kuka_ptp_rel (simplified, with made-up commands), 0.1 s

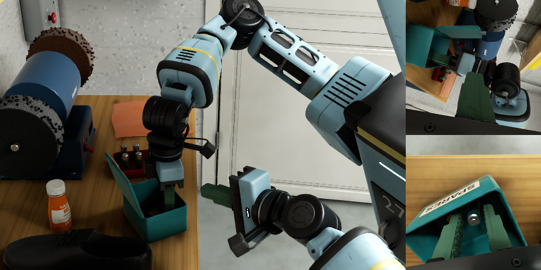R joints -17 131 32 107 -64 67 -130, 477 -339 57, 0 0 -100, 23 97 0, 27. L joints 112 19 -83 110 -136 28 -42, 475 -163 200, 33 -92 -21, 8 -20 98, 0. Torso joints 428. Camera 854 516 758, -41 -76 -50, -89 46 2

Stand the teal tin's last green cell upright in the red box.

R: PTP_REL {A1 0.00, A2 -0.09, A3 -0.10, A4 0.15, A5 -0.13, A6 -0.12, A7 0.07}
L: GRIP(0.4)
